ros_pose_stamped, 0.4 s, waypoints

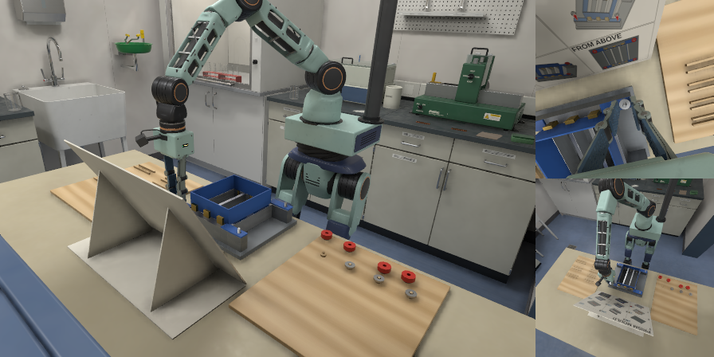R 567 -116 80, 1 -1 -100, -1 -100 1, 25. Base. Camera 1103 628 521, -72 -57 -40, -63 77 3
pose: {position: {x: 0.5674, y: -0.1158, z: 0.0803}, orientation: {x: 1.000, y: -0.005, z: 0.003, w: 0.004}}
gripper: {position: 0.0250}
base: {forward: 0.0000, left: 0.0000, turn_left: 0.000}

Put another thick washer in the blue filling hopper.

pose: {position: {x: 0.5674, y: -0.1158, z: 0.0853}, orientation: {x: 1.000, y: -0.005, z: 0.004, w: 0.000}}
gripper: {position: 0.0358}
base: {forward: 0.0000, left: -0.0001, turn_left: 0.000}
